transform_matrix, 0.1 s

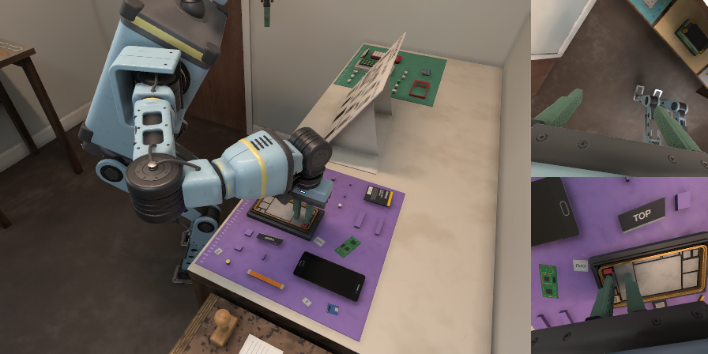R 427 -453 34, 0 0 -100, -89 46 0, 17. L 345 429 209, 0 0 -100, 0 -100 0, 110. Base. Camera 332 -1022 689, 0 74 -68, 100 0 0
right matrix: -0.458 -0.889 0.001 0.427 -0.889 0.458 -0.001 -0.453 0.000 -0.001 -1.000 0.034; gripper: 0.017
left matrix: 1.000 0.001 0.000 0.345 0.001 -1.000 0.000 0.429 0.000 0.000 -1.000 0.209; gripper: 0.110
base: 0.000 0.000 0.000

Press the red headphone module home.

right matrix: -0.458 -0.889 0.001 0.427 -0.889 0.458 0.000 -0.453 -0.001 -0.001 -1.000 0.033
